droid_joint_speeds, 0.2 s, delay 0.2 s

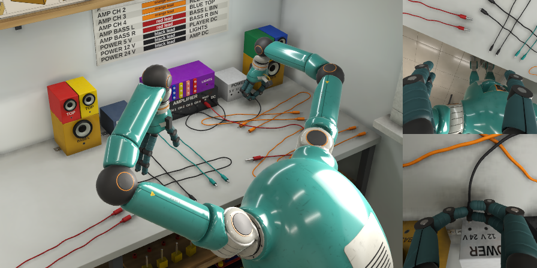R joints 131 103 -103 71 105 -80 -77, 532 -597 22, 16 -4 -99, 33 94 2, 3, tips 0 -12 130, 12 8 131, -12 10 132. L joints 157 74 -73 105 -47 113 -14, 372 167 258, 0 0 -100, 0 -100 0, 126, tips 0 75 145, 12 -74 147, -12 -74 147. Torso joints 323. Base. Camera -491 1193 1231, 48 -68 -56, -81 -59 2

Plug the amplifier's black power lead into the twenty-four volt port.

[-0.02, -0.14, -0.04, -0.26, 0.10, -0.04, -0.11, 1.00, 0.000, 0.000, 0.000, 0.000, 0.000, 0.000, 0.000, 0.000, 0.000, 0.00, 0.00, 0.00, 0.00, 0.00, 0.00, 0.00, 0.00, 0.000, 0.000, 0.000, 0.000, 0.000, 0.000, 0.000, 0.000, 0.000, 0.000, 0.000, 0.000, 0.00]
